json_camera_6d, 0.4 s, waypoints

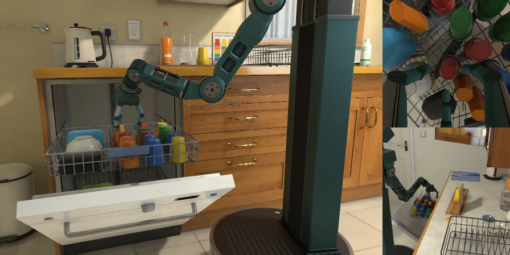R -263 -11 1135, -14 92 37, 63 37 -68, 70, tips 0 -43 152, 37 21 153, -37 22 152. Base. Camera 890, -1 -98 -19
{"arm": {"position": [-0.263, -0.011, 1.135], "rotation": [0.765, -0.132, 0.630, 0.627, 0.371, -0.685], "gripper": 0.070, "thumb": [0.000, -0.043, 0.152], "index": [0.037, 0.021, 0.153], "middle": [-0.037, 0.022, 0.152]}, "base": [0.000, 0.000, 0.000]}

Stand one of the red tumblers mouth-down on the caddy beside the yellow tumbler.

{"arm": {"position": [-0.265, 0.014, 1.143], "rotation": [0.765, -0.125, 0.631, 0.625, 0.377, -0.683], "gripper": 0.057, "thumb": [0.000, -0.036, 0.152], "index": [0.030, 0.017, 0.153], "middle": [-0.032, 0.018, 0.153]}, "base": [0.000, 0.000, -0.001]}
